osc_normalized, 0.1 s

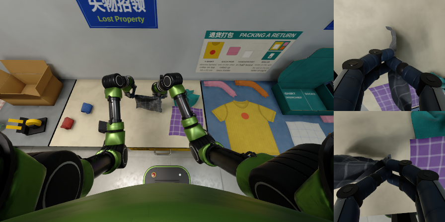R 586 41 1041, 25 -1 -97, -4 -100 0, 0, tips 0 -6 145, 12 4 147, -12 2 145. L 596 223 1041, 8 -1 -100, 88 -47 7, 0, tips 0 5 144, 12 -2 146, -12 -3 147. Base. Head 0 62. Camera 99 1 1754, 47 0 -88, 0 -100 0

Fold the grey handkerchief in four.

[-0.048, 0.008, -0.043, 0.000, 0.000, 0.000, 1.00, 0.000, 0.000, 0.000, 0.000, 0.000, 0.000, 0.000, 0.000, 0.000, -0.043, 0.002, -0.035, -0.002, -0.005, -0.001, 1.00, 0.000, 0.000, 0.000, 0.000, 0.000, 0.000, 0.000, 0.000, 0.000, 0.000, 0.000, 0.000, 0.000, 0.000]
